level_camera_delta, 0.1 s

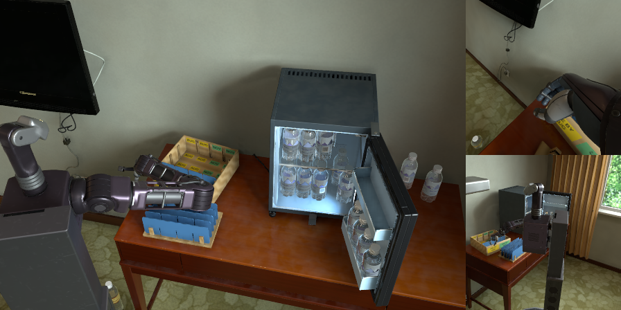R -420 1265 1328, -32 94 7, -3 -8 100, 13, tips 13 27 104, 20 52 105, 5 52 105, -8 34 56, -18 33 50. Base. Camera 1425, -2 66 75, 100 3 0

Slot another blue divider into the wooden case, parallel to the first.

R499500501500500500501t500500500m500500500l500501499 B496494487
